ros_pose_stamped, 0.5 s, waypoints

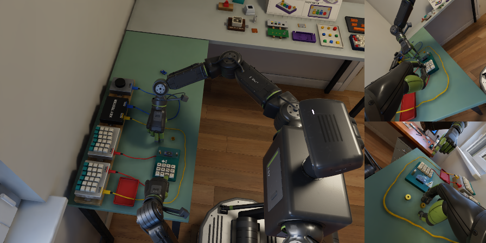R 504 -257 15, -1 6 -100, 2 100 6, 26, tips 15 26 124, 24 66 125, 6 67 125, -10 40 64, -21 39 59. L 456 18 69, 0 -15 -99, -4 99 -15, 0, tips 33 -78 94, 29 -110 121, 6 -40 64, -10 -38 59, -22 -38 55. Base. Camera 380 390 1140, 3 -55 -84, -99 -12 4
right_pose: {position: {x: 0.5043, y: -0.2566, z: 0.0154}, orientation: {x: -0.010, y: -0.999, z: -0.031, w: 0.006}}
right_gripper: {position: 0.0256}
right_thumb: {thumb_x: 0.0153, thumb_y: 0.0260, thumb_z: 0.1237}
right_index: {index_x: 0.0238, index_y: 0.0663, index_z: 0.1250}
right_middle: {middle_x: 0.0062, middle_y: 0.0670, middle_z: 0.1247}
right_ring: {ring_x: -0.0097, ring_y: 0.0402, ring_z: 0.0639}
right_little: {little_x: -0.0211, little_y: 0.0388, little_z: 0.0588}
left_pose: {position: {x: 0.4558, y: 0.0181, z: 0.0688}, orientation: {x: -0.018, y: 0.997, z: -0.073, w: 0.001}}
left_gripper: {position: 0.0000}
left_thumb: {thumb_x: 0.0331, thumb_y: -0.0781, thumb_z: 0.0944}
left_index: {index_x: 0.0286, index_y: -0.1100, index_z: 0.1214}
left_middle: {middle_x: 0.0057, middle_y: -0.0401, middle_z: 0.0644}
left_ring: {ring_x: -0.0101, ring_y: -0.0377, ring_z: 0.0586}
left_little: {little_x: -0.0222, little_y: -0.0378, little_z: 0.0545}
base: {forward: 0.0000, left: 0.0000, turn_left: 0.000}

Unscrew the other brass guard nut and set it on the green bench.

right_pose: {position: {x: 0.4966, y: -0.2437, z: 0.0542}, orientation: {x: -0.008, y: -0.999, z: -0.031, w: 0.007}}
right_gripper: {position: 0.0570}
right_thumb: {thumb_x: 0.0148, thumb_y: 0.0091, thumb_z: 0.1243}
right_index: {index_x: 0.0238, index_y: 0.0823, index_z: 0.1250}
right_middle: {middle_x: 0.0062, middle_y: 0.0820, middle_z: 0.1247}
right_ring: {ring_x: -0.0097, ring_y: 0.0402, ring_z: 0.0661}
right_little: {little_x: -0.0209, little_y: 0.0388, little_z: 0.0593}
left_pose: {position: {x: 0.4565, y: 0.0172, z: 0.0684}, orientation: {x: -0.018, y: 0.997, z: -0.073, w: 0.001}}
left_thumb: {thumb_x: 0.0330, thumb_y: -0.0789, thumb_z: 0.0945}
left_index: {index_x: 0.0288, index_y: -0.1098, index_z: 0.1209}
left_ring: {ring_x: -0.0102, ring_y: -0.0376, ring_z: 0.0589}
left_little: {little_x: -0.0220, little_y: -0.0379, little_z: 0.0544}
base: {forward: 0.0000, left: -0.0001, turn_left: 0.000}
